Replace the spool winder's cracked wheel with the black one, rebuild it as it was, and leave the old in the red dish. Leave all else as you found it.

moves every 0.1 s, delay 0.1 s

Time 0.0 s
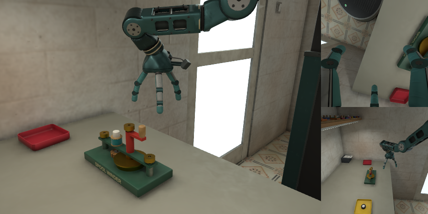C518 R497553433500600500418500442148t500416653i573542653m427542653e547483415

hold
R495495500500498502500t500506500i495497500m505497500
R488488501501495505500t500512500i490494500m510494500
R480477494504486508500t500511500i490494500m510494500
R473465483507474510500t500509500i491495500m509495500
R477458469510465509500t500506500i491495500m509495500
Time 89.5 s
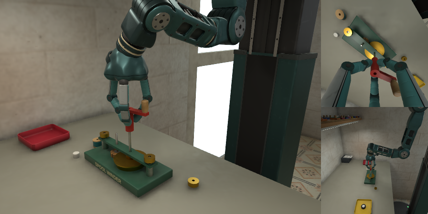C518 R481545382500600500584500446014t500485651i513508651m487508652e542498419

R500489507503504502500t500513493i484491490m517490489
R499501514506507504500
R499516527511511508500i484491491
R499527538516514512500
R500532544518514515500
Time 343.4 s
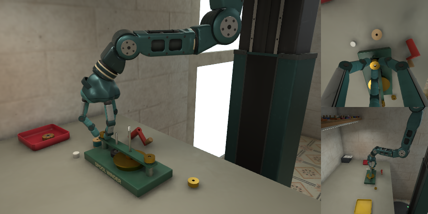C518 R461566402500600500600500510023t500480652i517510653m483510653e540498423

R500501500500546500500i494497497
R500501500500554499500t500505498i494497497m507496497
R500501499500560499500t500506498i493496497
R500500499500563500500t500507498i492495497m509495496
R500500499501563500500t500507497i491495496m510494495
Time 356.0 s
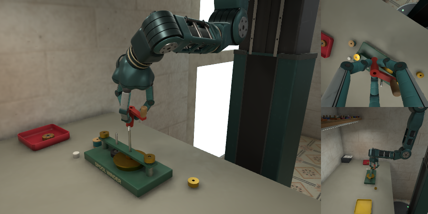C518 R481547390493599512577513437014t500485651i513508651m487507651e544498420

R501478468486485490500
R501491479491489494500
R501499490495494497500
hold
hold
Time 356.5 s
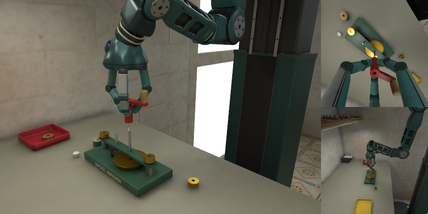C518 R481543382500600500585500448014t500485651i513508651m487507651e542498418

R500500501
hold
hold
R500503500
R500505500
R500507500
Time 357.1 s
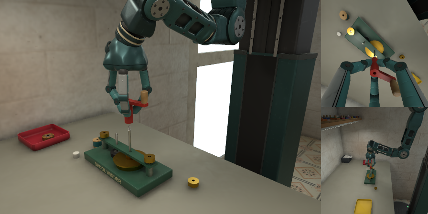C518 R481544382500600500585500447014t500485651i513508651m487507651e542498419

R500507501
R500507501
R500506500
hold
hold
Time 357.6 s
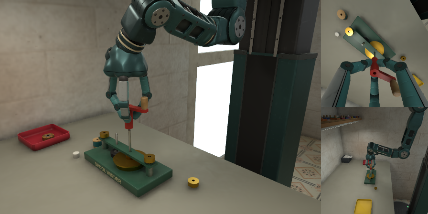C518 R481547382500600500585500447014t500485651i513508651m487507651e542498419

hold
R500507500
R500514500
R500520501
R500523500
R500524500
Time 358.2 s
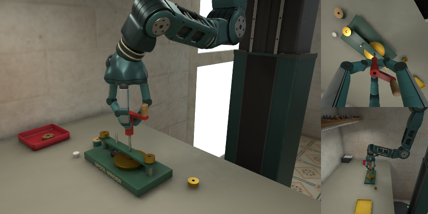C518 R481555382500600500585500447014t500485651i513508651m487507651e543498419

R500523500
R500518500
R500512500t500509496i488493493m512493494
R500505500t500503499i496497498m504498498
R500502500t500499500i501500500m499500500
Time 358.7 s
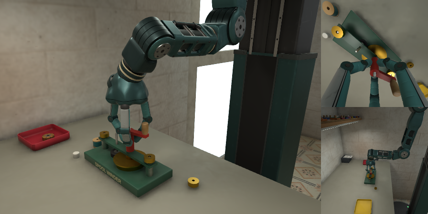C518 R481563382500600500585500447014t500485651i513508651m487508651e543498419

Rt500499500
Rt500498500i501501500m499501500
Rt500498500i502501500m498501500
Rt500497500i502501500m498501500
Ri502501500
Rt500498500i503501500m498501500
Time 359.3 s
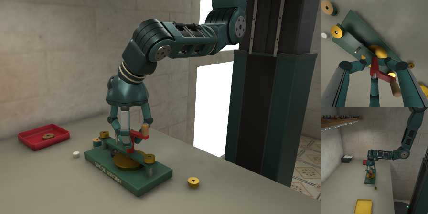C518 R481563382500600500585500447022t500480652i516509652m484509651e543498419

R500498500t500498501m497501501
R500491500t500498501i502501501
R500481500i502501501m498501501
R500469500t500499500
R502462499500499500500t500497500i503502500m497502500
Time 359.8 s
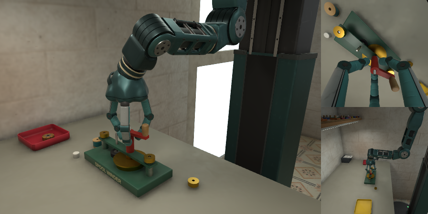C518 R481558382500600500585500447027t500478652i519511652m481511652e543498420

R511464495501494500500t500497500
R523472491501489500500
R532482488500485499500
R537491486500483499500
R539496485500481500500
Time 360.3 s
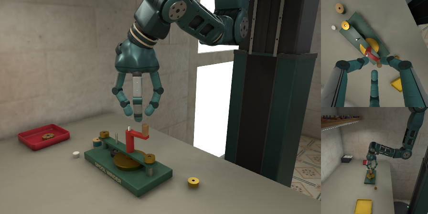C518 R491543378500600500593500462033t500475652i522513652m479512652e548499423

R539499485500481500500
R539501485500481499500
R538504485500482499500
R536510486499483499500
R533519488499485499500
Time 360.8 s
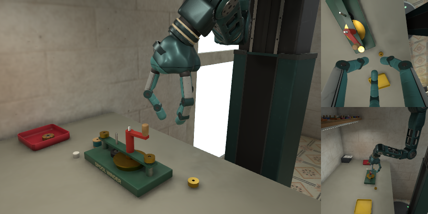C518 R513544370499600500600501497034t500475652i522513652m478512652e551499430

R521531492500490499500
R510541496
R502548498499499500500
R500549500
R499540500
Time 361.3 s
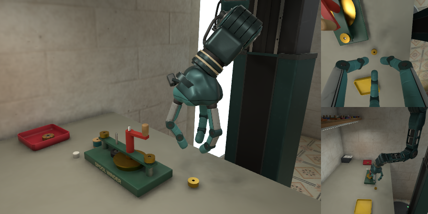C518 R519563367500600500600500507034t500475652i522513652m478512652e551499432

R500527500
R500514500
hold
hold
hold
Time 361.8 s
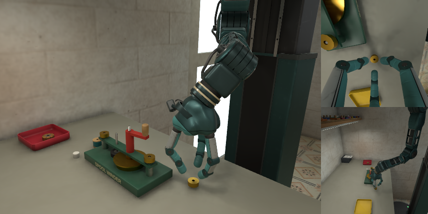C518 R518573367500600500600500506034t500475652i522513652m478512652e551499431

hold
R500508500
R500517500
R500521500
R499519499
R499512499
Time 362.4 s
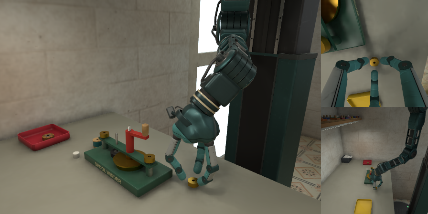C518 R518580367500600500600500507034t500475652i522513652m478512652e551499429

R500505500
hold
Rt500503500i498499500m502499500
Rt500508500i493496500m507496500
Rt500502499i498499499m502499499
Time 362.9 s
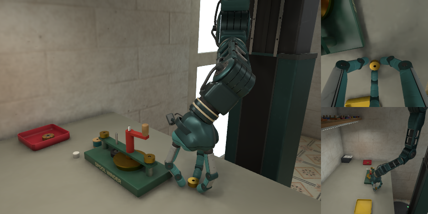C518 R518581367500600500600500507032t500476652i521512652m479512652e551499428

Rt500505498i493496497m506496497
Rt500504500i497498500m503498500
Rt500503501i498499501m502499501
Rt500499500i499500500m501500500
Rt500503498i495497497m505497497
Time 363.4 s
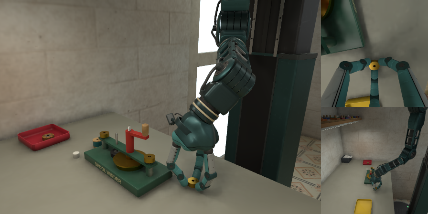C518 R518581367500600500600500507023t500481653i517510653m483510652e551499428

Rt500506495i491495494m509495494
Rt500507496m508495495
Rt500508497i491495496m509495496
hold
hold
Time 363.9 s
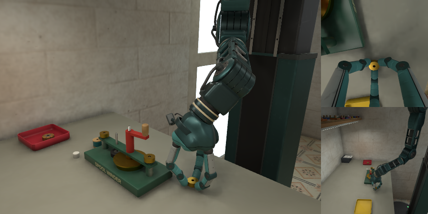C518 R518581367500600500600500507020t500481651i516509651m484509651e551499428

hold
hold
R500491500
R500482500
R500473500
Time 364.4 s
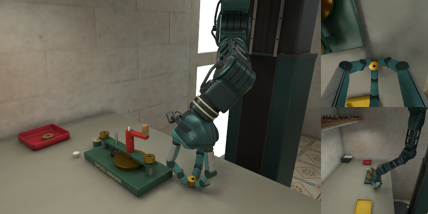C518 R518578367500600500600500506020t500481652i516509651m484509651e551499429

R500467501
R500463500
R500463500
R500464500
R498465500
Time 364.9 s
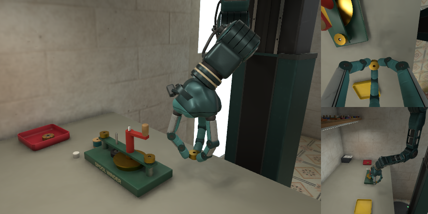C518 R518560367499600499600501506020t500481652i516509651m484509651e552499433

R491468503501501499500
R482471507501502499500
R469476512500503500500
R458481516500505500500
R449485519500506500500
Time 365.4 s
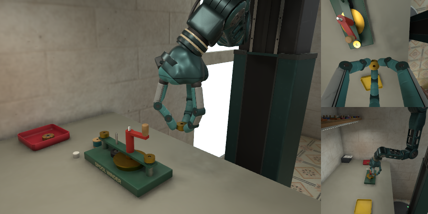C518 R504545373501600500600499501020t500481652i516509651m484509651e552499431

R445488521500506501500
R447495521501506501500
R453503518501506501500
R468511512
R483515507500502501500
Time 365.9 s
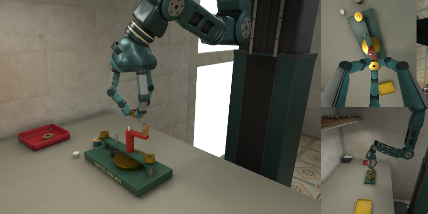C518 R482545381501600500600499492020t500481652i516509651m484509651e547499424

R495511503
hold
hold
hold
hold
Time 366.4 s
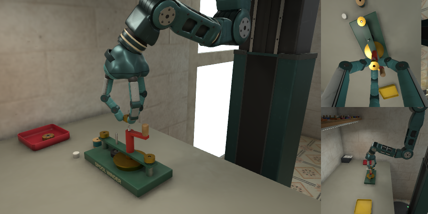C518 R481548382500600500600500492020t500481652i516509651m484509651e547499424

R500503500
R500506500
R501508500
R501507500
R501507500
R500507500
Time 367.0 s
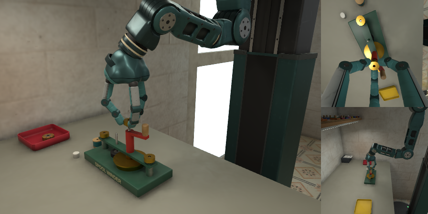C518 R481551382500600500600500492020t500481652i516509651m484509651e548499424

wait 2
R500500501
hold
Ri492494496m508494496
Ri492494496m508494496
R500500501500503500500i492494496m508494496
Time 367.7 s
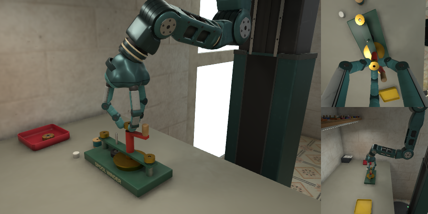C518 R481552382500600500600500491020t500481652i516509651m484509651e548499425

R500500500500521500500i492494496m508494496
R499501500500541499500t500508496i493494496m508494496
R499501500500552499500i493494497m508494496
R499500500500554500500i493494497m508493496
R500500500501553500500i492494496m508493496
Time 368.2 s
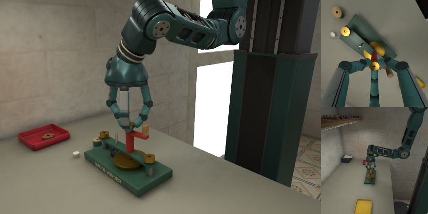C518 R481552382500600499567500426020t500482651i516509652m484509651e541498417

R500500500501550500500t500506498i494495497m506495497
R499499501501533499500t500502499i498498499m502498499
R500499501500509499500t500499500i501500500m499500500
R500499500500477500500t500499500i501501500m499501500
R500499501499452500500t500498500i501501500m498501500
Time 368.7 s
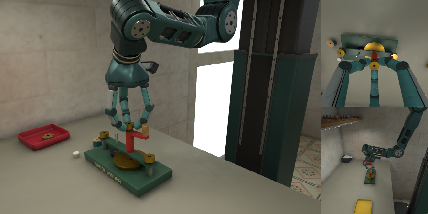C518 R481552382500600500545500411023t500480652i517510652m483510652e536496413

R500499501500439500500t500498500i501501500m498501500
R500500500500437500500m501499501
R500500500499436500500i499500500m500500501
R500500500499440501500t500504499i495497498m505497498
R499500500499462502500t500507498i491495496m508495496
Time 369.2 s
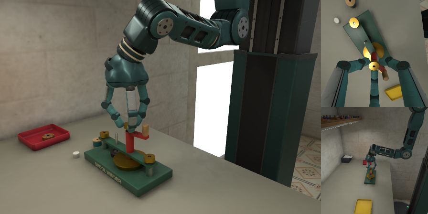C518 R481552382500600501600500506023t500479652i516509651m483510652e548499425

R500501499499488501500t500508497i490494495m510494495
R500501500499521500500t500505498i493496497m508496496
R500501500500545500500t500503499i495497498m506497497
R500501499500559500500
R500501499500562500500t500504499i494497498m507496497
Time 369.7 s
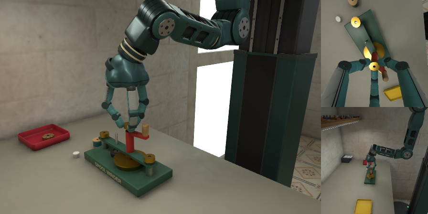C518 R481552382500600500587500450021t500481651i515509651m483510651e544498421

R500501499500563500500t500505498i493496497m508496496
R500500500500561500500i494497497m507496497
R499499500501541499500t500502499i498499499m502499499
R499499500501515499500t500499500i501500500m499500500
R500499500500482499500t500498500i501501500m499501500
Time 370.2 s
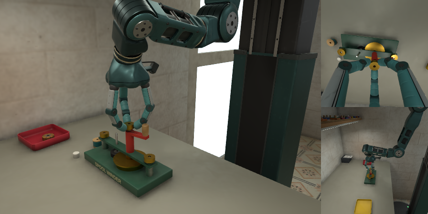C518 R481552382500600501535501406022t500480651i516509651m483510652e535496411

R500499500499455500500t500497500i501501500m498501500
R500500500499440500500
R501500500500436500500t500500501i502501501m501500501
R500500500500436500500t500503501m503498501
R500500500499439501500
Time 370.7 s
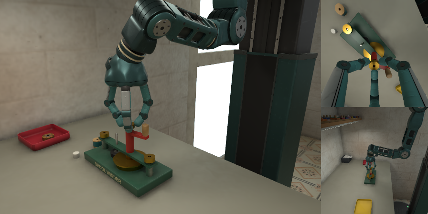C518 R481552382501600501599499486025t500479652i519511652m482510653e545499422

R499500500499459501500t500505500m504497500
R500501501499485501500t500501500i499500500m502499499
R500502500500518500500t500503498i495497498m506497497
R501502500500544500500t500505497i492495496m509495495
R500501500500558500500t500507497i492495496
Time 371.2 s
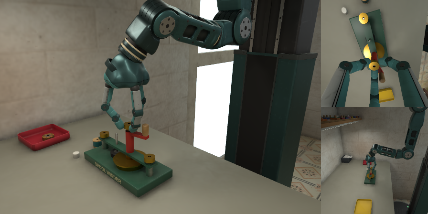C518 R481552382501600500599499483021t500481652i516509651m484509652e547499423

R499500500500563500500t500508497m509495496
R499500500500564500500i493496497m510494495
R499499500501562500500t500507497i494496497m509495496
R499499501501543500500t500503499i497498499m504498499
R500498501t500499500i501500500m499500500
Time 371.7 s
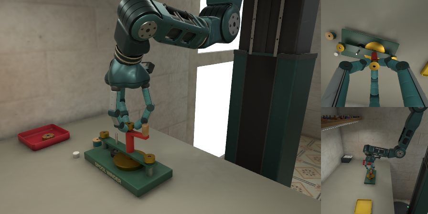C518 R481552382499600500538500407021t500481652i516509651m484509652e535496412

R500498501500484499500m499501500
R500499501499456499500t500498500i501501500m498501500
R501499501500441500500t500498500i501501500m498501500
R501499500500437500500t500499500i501501501m502499500
R500500500500436500500t500501500i500500501m502499499
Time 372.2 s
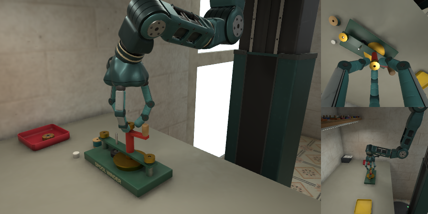C518 R481552382501600501588499452026t500478652i518511652m482511653e543498419

R500501500499438500500t500505498i496497498m506496497
R499501500499457501500t500508497i491495496m510494495
R499501500t500509497i490494495m511494495
R500501500499514500500t500507497m511494495
R501501500499541500500
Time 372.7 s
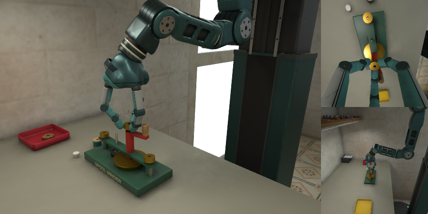C518 R481552382500600500600500495021t500481652i516509651m484509652e548499425

R501501500500557500500t500504498i495497498m508495496
R500501500500562500500t500505498
R500501500500564500500t500506498i494497497m509495496
R500500500500563500500t500507497i493496496m510494495
R500500500501546500500i492496496
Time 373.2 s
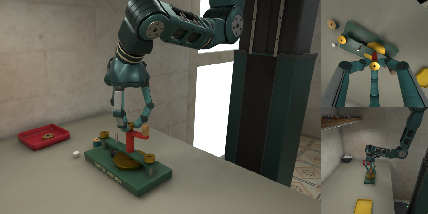C518 R481552382499600499543500410021t500481652i516509651m484509652e537497414

R500500500501521499500
Rt500504498i495497498m508496496
Ri496498498m507496497
R500500500500500500500t500503499m506496498
Rt500502499i498499499m503498499
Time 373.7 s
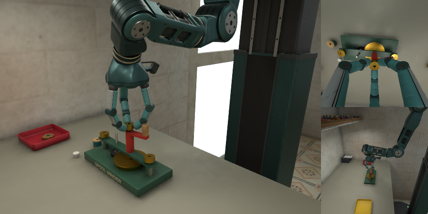C518 R481552382500600500534500406022t500481652i516509651m484509652e534496411

R500499500500499500500t500501500i499500500m500500499
R500499500500482500500t500499500i501500500m499500500
R500499500500458500500t500498500i501501500m499501500
R501499500500442500500t500498500i502501500m498501500
R501499501500438500500t500500501i502501501m500500501
R500500501499437500500t500503501i502501501m499500500
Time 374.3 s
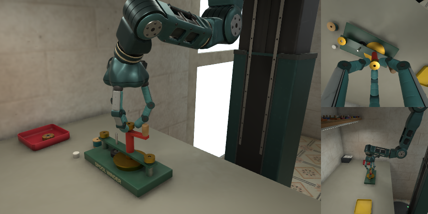C518 R481552382501600501587499451026t500478652i519511652m482511652e543498419

R500500500499438500500t500504500
R499501500499455501500t500501499i499499500m503499499
R499501500499479501500t500504497i494497497m507496497
R500502500500511501500t500506496i490494495m511494495
R501501500500539500500t500505498i493496497m508495496
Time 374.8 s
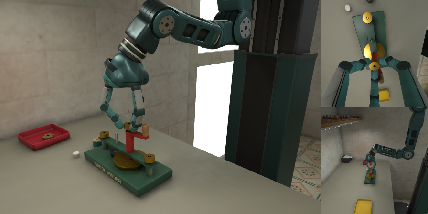C518 R481552382500600500600500504021t500481651i517510651m484509652e549499425

R500500500500556500500t500503499i497498499m505497498
R500500500500562500500t500504499i496498499m506496498
R500500500501564500500t500505498i495497498m507496497
R500500500500564500500i494496497m508495496
R500499500501548500500t500502499i497498499m504498498
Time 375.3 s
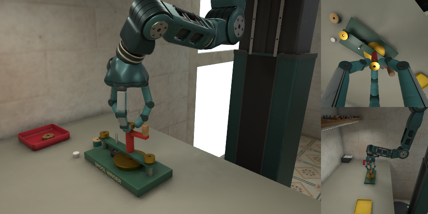C518 R481552382500600500562500421021t500481651i516510651m484509652e537497414

R499499500501523499500t500499500i501500500m499500500
R500499500500491499500
R500499500499461500500t500498500i502501500m498501500
R501499500500443500500t500498500m498501500
R500499500500437500500t500498501i502501501m499500501
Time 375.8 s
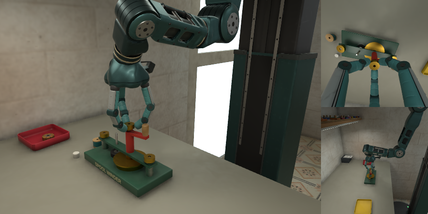C518 R481552382500600500564499423025t500479652i518510651m482510652e540498416

R500500500500436500500i498499501m503498501
R500500501499437501500
R500500501499452501500i497498500m505497500
R499501500499476501500i496498500m501499499
R500502500499508500500t500501500i498499500m503498499
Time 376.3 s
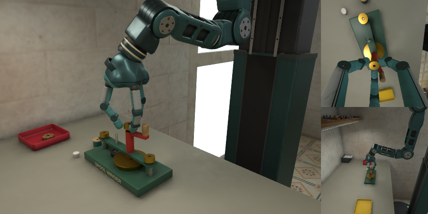C518 R481552382500600501599500510025t500477653i517510652m483510654e549499426

R500502500500537500500t500504499i496498498m507496497
R500501500500555500500t500508497i492495496m511494495
R499500500500562500500t500509496i490494494m513492493
R499500500500564500500
R499500500501564500500
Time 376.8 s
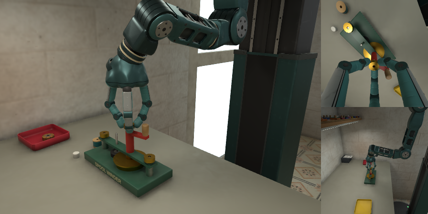C518 R481553382500600499572499430020t500480652i515509652m484509653e540498417

R499499500501550500500t500503499i495497498m507496497
R499498501501526500500t500499500i500500501m500500501
R499497501500495499500i501500500m499501500
R500498500500464499500t500498500i501501500m498501500
R501500500499444500500t500497500i501501499m498501499
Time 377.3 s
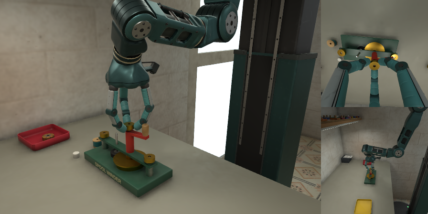C518 R481552382500600500553500415024t500479652i517510653m483510653e537497413

R501500501500437500500t500497500i501501499m497501499
R500500501500436500500t500504500i499500500m502499499
R500500500499436500500t500504501i501500501m501500500
R499501500499450501500m501500500
R499501500499474501500t500499500i499500500m501499500
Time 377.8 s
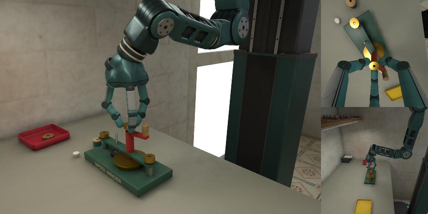C518 R481552382501600501600499498025t500480653i518510653m482510653e548499425

R500502500499505500500t500503498i495497497m506497497
R501501500499534500500t500506496i490494495m510494495
R501501499500553500500t500508496i489494494m512493494
R499500499501562500500t500507498i492496497m509495496
R499499499501563500500t500507497i492496496m510494495
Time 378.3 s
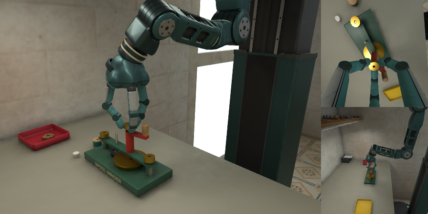C518 R481553382501600500592499461020t500481651i515509651m484509652e543498420

R499499500500564500500
R499499500500552500500
R499499501501529500500
hold
hold
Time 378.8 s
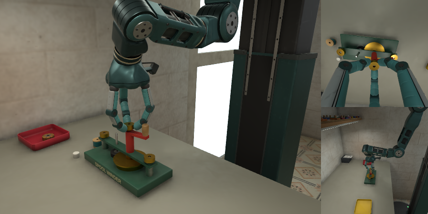C518 R481553382500600500534501406020t500481651i515509651m484509652e535496411

Rt500506498i493496497m508495497
R499498501499496499500t500502499i497498499m503498499
R499498500499475499500t500499500i501500500m499500500
R500499500499452500500t500499500
R500499501500439500500t500498500i501501500m498501500
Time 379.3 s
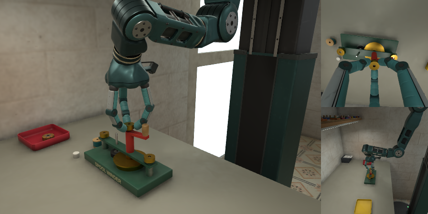C518 R481552382501600500562499422024t500480652i518510652m483510652e538497415

R500499501500436500500m502499500
R500500500499437500500t500501500i499499500m502499500
R501501500499441501500t500504499i495497498m506496497
R500501500499462501500t500508497i490494495m510494495
R500501500499488501500i490494495m510494495
